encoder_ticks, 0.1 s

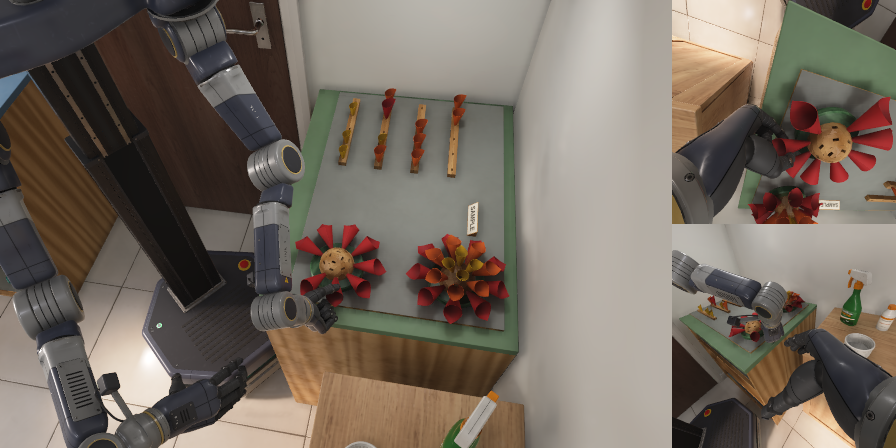R joints 17 44 -11 45 65 -104 -47, 501 -124 174, -55 42 -72, 52 85 10, 96, tips 15 -12 123, 21 106 124, 4 106 125, -13 107 122, -28 104 102. L joints -3 44 -54 42 11 -97 -46, 484 184 53, -9 94 -34, -4 34 94, 9, tips 15 -30 123, 16 -63 125, 7 -45 63, -10 -42 56, -22 -41 51. Torso joints 698. Base. Camera 899 -103 1066, -45 34 -83, 65 76 -5
2237,2549,1920,2565,2792,864,1517,96,15,-12,123,21,106,124,4,106,125,-13,107,122,-28,104,102,2016,2549,1437,2526,2172,939,1524,9,15,-30,123,16,-63,125,7,-45,63,-10,-42,56,-22,-41,51,698,0,0,2048

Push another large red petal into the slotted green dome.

2237,2548,1920,2566,2792,863,1518,96,15,-12,123,21,106,124,4,106,125,-13,107,122,-28,104,102,2018,2547,1437,2527,2171,938,1524,6,16,-30,123,16,-62,125,7,-45,63,-10,-42,57,-21,-41,52,698,0,0,2048
